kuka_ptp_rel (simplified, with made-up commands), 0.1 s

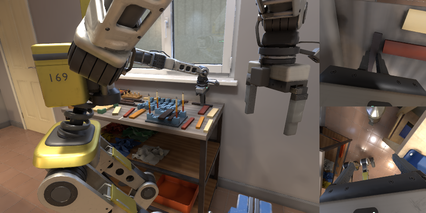R joints -33 131 29 112 -62 68 -141, 398 -284 231, 0 0 -100, 0 -100 0, 110. L joints 73 37 -89 34 -96 67 -47, 585 445 19, 11 11 -99, -70 -69 -15, 19. Torso joints 305. Base. Camera 86 -614 402, 19 93 -33, 98 -21 -4

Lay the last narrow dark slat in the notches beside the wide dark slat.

L: PTP_REL {A1 0.17, A2 0.19, A3 -0.05, A4 0.44, A5 -0.07, A6 0.17, A7 0.25}
L: GRIP(0.5)
